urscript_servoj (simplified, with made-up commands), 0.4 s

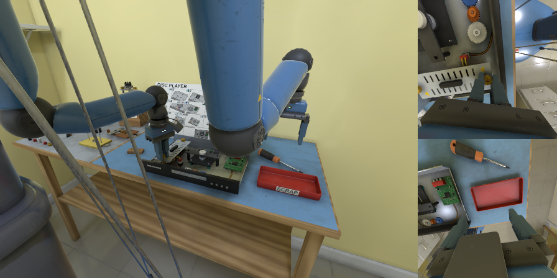R joints 18 7 109 0 -115 -18, 444 -331 180, 0 0 -100, 0 -100 0, 94. L joints -25 -6 102 0 -96 95, 369 82 66, 0 0 -100, -94 34 0, 18. Torso joints 793. Base. Camera -161 -307 436, 85 32 -43, 36 -93 1
right: servoj([0.3071, 0.1160, 1.8951, -0.0003, -2.0091, -0.3069])
right: rq_move(0)
left: servoj([-0.4324, -0.1066, 1.7835, 0.0003, -1.6750, 1.6526])
left: rq_move(207)
set_torso([0.793])
set_base([0.000, 0.000, 0.0000])

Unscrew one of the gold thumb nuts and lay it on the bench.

left: servoj([-0.4322, -0.1065, 1.8018, 0.0006, -1.6938, 1.6682])
left: rq_move(217)
set_base([0.000, 0.000, -0.0002])
